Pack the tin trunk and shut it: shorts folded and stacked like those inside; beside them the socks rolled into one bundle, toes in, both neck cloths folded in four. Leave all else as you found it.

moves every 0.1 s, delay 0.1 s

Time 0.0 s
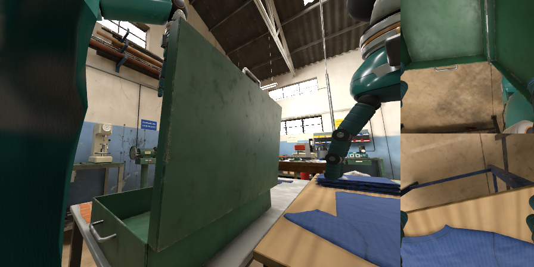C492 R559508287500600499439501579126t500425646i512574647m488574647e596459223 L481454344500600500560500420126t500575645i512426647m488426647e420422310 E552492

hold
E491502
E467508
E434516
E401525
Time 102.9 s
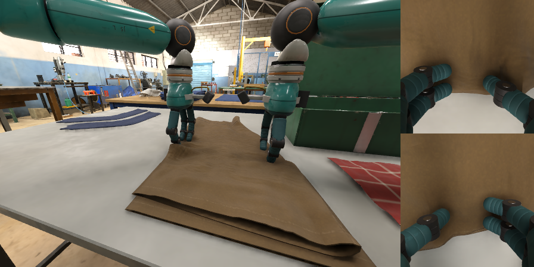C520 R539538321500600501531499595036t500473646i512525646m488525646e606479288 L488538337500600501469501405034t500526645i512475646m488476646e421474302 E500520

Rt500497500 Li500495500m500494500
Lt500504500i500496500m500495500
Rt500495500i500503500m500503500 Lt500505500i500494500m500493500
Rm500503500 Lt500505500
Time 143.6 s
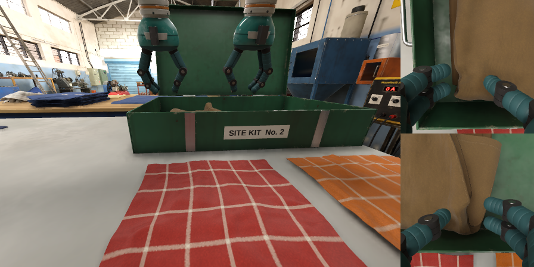C520 R529503351500594533599496513036t500473646i512526647m488526647e592466297 L476503351500594533600500500036t500527646i512474647m488474647e410459298 E500520

R505477512511500500500i500502500m500502500 L498477512512500500500
R505477512511500500500t500497500i500503500m500503500 L497477512512500500500t500503500i500497500m500497500
R505478512511500500500i500502500m500502500 L497478512511500500500i500498500
R505478512511500500500t500498500i500502500m500502500 L498478511511500500500t500502500i500498500m500498500
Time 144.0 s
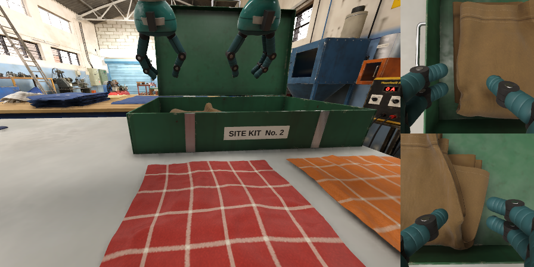C520 R531493356500588548599494512042t500470646i512529647m488529647e595462295 L475493356500587549600500500042t500530646i512471647m488471647e408455297 E500520

R503482509509500500500 L498482509509500500500
R502487506507500500500 L499487507506500500500
R501493504 L500493504503500500500
hold
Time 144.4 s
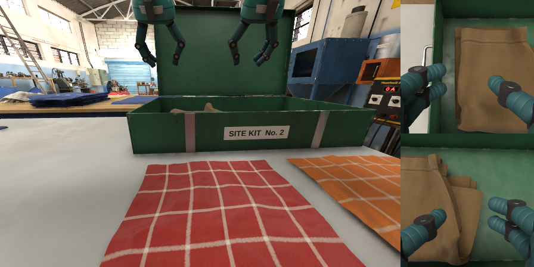C520 R532486360499581559599492512045t500469646i512530647m488530647e597460294 L474486360500581558600500500045t500531646i512470647m488470647e407453296 E500520

R500500500
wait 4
B500502500
B499503500
L499500500 B499504500
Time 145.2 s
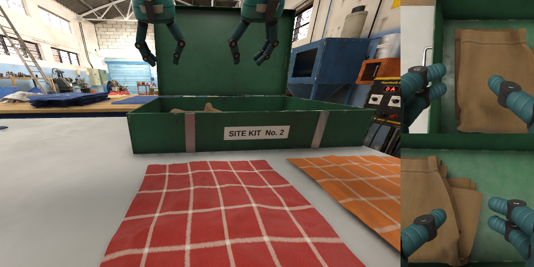C520 R532486360499581559599492511045t500469646i512530647m488530647e597460294 L475486360500581558600500500045t500531646i512470647m488470647e407453296 E500520

B499505500
B499507500
B499508501
B498510501
